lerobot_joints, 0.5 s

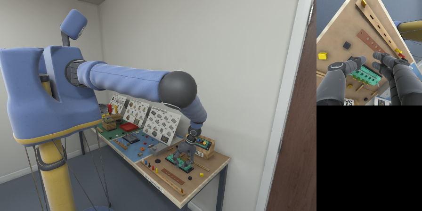R joints 82 83 -112 108 -62 7 -18, 485 -570 91, -11 27 -96, -63 72 28, 16, tips 0 -20 176, 15 19 178, -15 18 178. Torso joints 910. Base. Camera -179 -1102 720, 64 72 -26, 75 -67 -1
{"j1.pos": 81.7, "j2.pos": 82.9, "j3.pos": -111.5, "j4.pos": 107.6, "j5.pos": -61.9, "j6.pos": 6.8, "j7.pos": -18.1, "grip.pos": 10, "thumb_x.pos": 0.0, "thumb_y.pos": -19.7, "thumb_z.pos": 176.2, "index_x.pos": 15.2, "index_y.pos": 18.7, "index_z.pos": 177.9, "middle_x.pos": -15.2, "middle_y.pos": 18.4, "middle_z.pos": 178.0, "t1.pos": 910.4, "forward.pos": 0.0, "left.pos": 0.0, "turn_left.pos": 0.0}

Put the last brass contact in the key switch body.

{"j1.pos": 78.7, "j2.pos": 92.0, "j3.pos": -111.3, "j4.pos": 106.5, "j5.pos": -61.4, "j6.pos": 7.4, "j7.pos": -29.6, "grip.pos": 10, "thumb_x.pos": 0.0, "thumb_y.pos": -19.7, "thumb_z.pos": 176.1, "index_x.pos": 15.2, "index_y.pos": 18.6, "index_z.pos": 178.0, "middle_x.pos": -15.2, "middle_y.pos": 18.7, "middle_z.pos": 178.2, "t1.pos": 910.3, "forward.pos": 0.0, "left.pos": 0.0, "turn_left.pos": 0.0}
